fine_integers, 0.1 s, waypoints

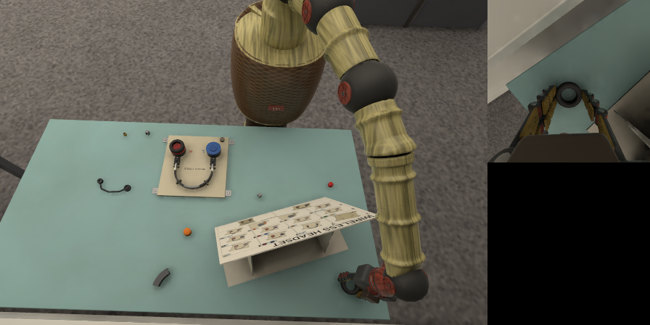R 813 233 23, 0 0 -100, -50 -87 1, 55. Base. Camera 851 -122 887, -47 1 -88, -3 100 2
81343,23274,2297,30296,-8104,-26,5510,0,0,0

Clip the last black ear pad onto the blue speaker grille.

81343,23274,7297,30293,-8066,44,4585,4,22,-5
